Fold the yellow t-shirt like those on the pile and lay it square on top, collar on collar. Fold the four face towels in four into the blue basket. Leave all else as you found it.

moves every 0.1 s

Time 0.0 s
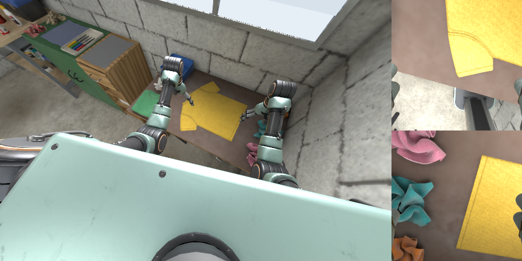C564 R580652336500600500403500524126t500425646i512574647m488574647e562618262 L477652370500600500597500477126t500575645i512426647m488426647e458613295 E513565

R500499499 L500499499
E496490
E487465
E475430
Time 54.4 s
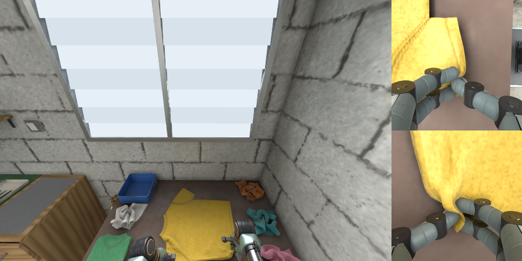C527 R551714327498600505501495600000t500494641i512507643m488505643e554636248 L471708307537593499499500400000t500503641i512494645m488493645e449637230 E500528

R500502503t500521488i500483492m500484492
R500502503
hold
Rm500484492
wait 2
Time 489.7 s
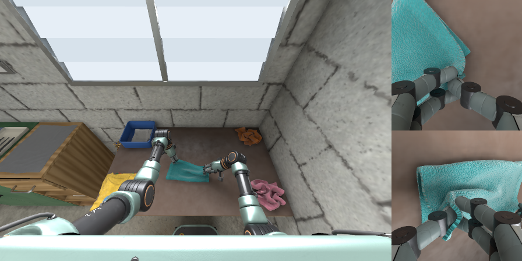C549 R516689330441581507419441498000t500493646i512506648m488502647e551629248 L465692352513599490444516581000t500499640i512493646m488499643e450617280 E500550

R501492492502501500500 L497489488500500497500
R501490490503501500500 L496486485500500496500
R500490489 L496486484500500496500
R500490490502500500500 L497487484499500496500
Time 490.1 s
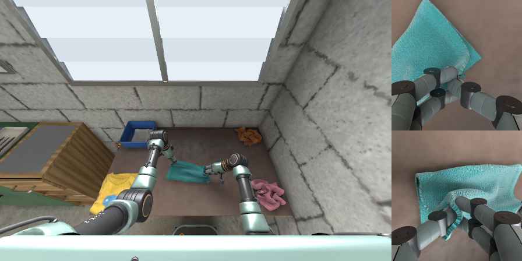C549 R516686327442581510419441497000t500493646i512506648m488502647e551629243 L464687346519598490445519581000t500499640i512493646m488499643e449621274 E500550

R501490491503501500500 L497487485499500496500
R501491491 L497487486500500496500
R501491491502501500500 L497487485500500496500
R501492490502500501500 L497488483500500496500
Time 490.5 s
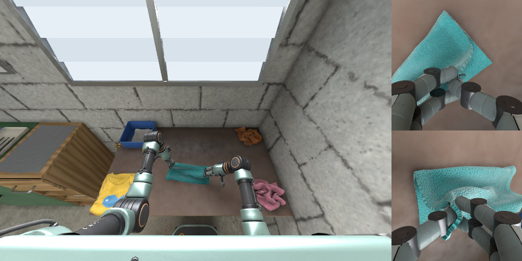C549 R517682323441580514419441496000t500493646i512506648m488502647e550629236 L462681339525596490446522581000t500499640i512493646m488499643e446624265 E500550

R501493489502500501500 L498489483500500496500
R501494489501500501500 L498490482501499497500
R501494489501500502500 L498491482501499497500
R501495490 L498491482501500496500
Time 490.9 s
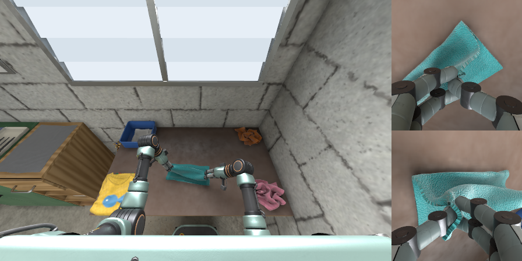C549 R517680320440579515420440495000t500493646i512506648m488502647e551629232 L462678333529595491446524581000t500499640i512493646m488500643e444627260 E500550

R501495490501500501500 L498491482501500496500
R500494490502501501500 L498490482501500496500
R500495489 L498491482501500496500
R501499488501500502500 L498495481502500497500
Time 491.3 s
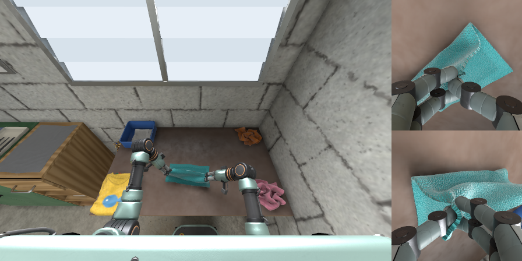C549 R517678316439578517421439495000t500493646i512506648m488502647e551629227 L461675326534594493448525582000t500499640i512493646m488500643e441628252 E500550

R501502488 L499500481502499498500
R501504488 L500502481502499498500
R501504489500500501500 L500503481502500497500
R500505489500500502500 L499503481502500497500
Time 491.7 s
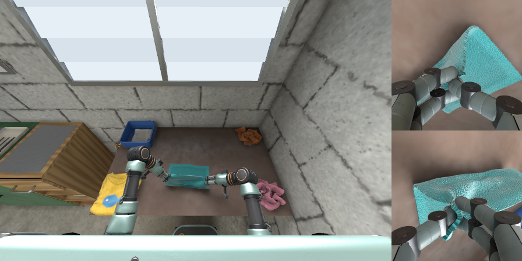C549 R517680311438576516422437495000t500493646i512506648m488502647e552628223 L460676319537593496448524582000t500499640i512493646m488500643e438630243 E500550

R500505488 L499502481502500497500
R501504488500500501500 L499502481502499498500
R501504489 L499502482503499498500
R501502493 L500501489
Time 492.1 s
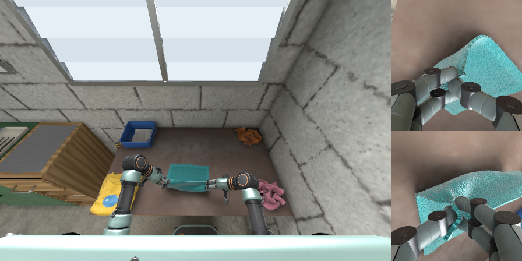C549 R517682307436575516423436495000t500493646i512506648m488502647e553628219 L460677312540592500448523582000t500499640i512493646m488500643e435630234 E500550

L500500496
hold
hold
hold
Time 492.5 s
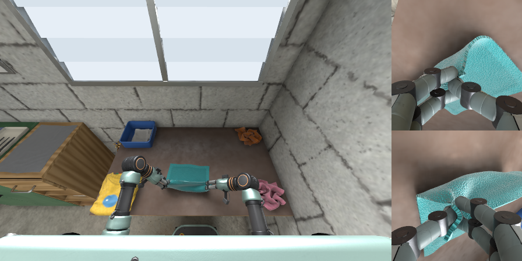C549 R518682307436576516423436495000t500493646i512506648m488502647e553628218 L460677312540591500448523582000t500499640i512493646m488500643e435629232 E500550

hold
hold
R501499499
hold
